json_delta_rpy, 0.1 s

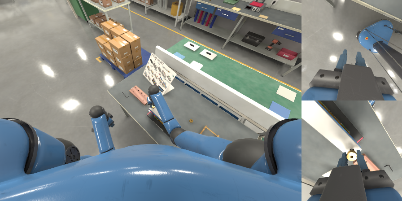R 485 -21 163, 0 -1 -100, -20 98 0, 31. L 324 304 179, 0 0 -100, -60 -80 0, 30. Base. Head 0 60. Camera 97 0 928, 50 0 -87, 0 -100 0

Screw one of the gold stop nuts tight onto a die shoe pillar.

{"right": {"position": {"x": 0.3, "y": -0.2, "z": -2.0}, "rotation": {"roll": 0.5, "pitch": -0.4, "yaw": 0.0}, "grip": 0.00}}
